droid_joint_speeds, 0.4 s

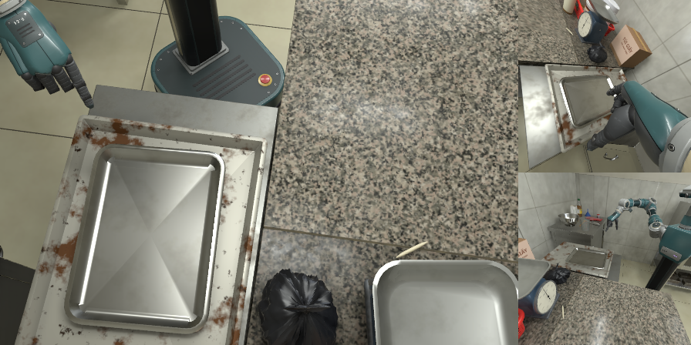R joints 55 135 -48 126 119 -51 0, 302 -425 302, 0 0 -100, 100 0 0, 72, tips 15 -12 123, 15 105 124, 6 43 76, -10 40 70, -22 39 62. Torso joints 626. Camera 812 -431 1013, -26 20 -94, 60 80 0

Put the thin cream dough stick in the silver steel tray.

[0.21, -0.16, -0.02, 0.00, -0.19, -0.20, 0.16, 0.29, 0.000, 0.009, 0.002, -0.001, -0.008, 0.001, 0.000, 0.000, 0.000, 0.000, 0.002, -0.006, 0.000, 0.000, 0.000, -0.002]
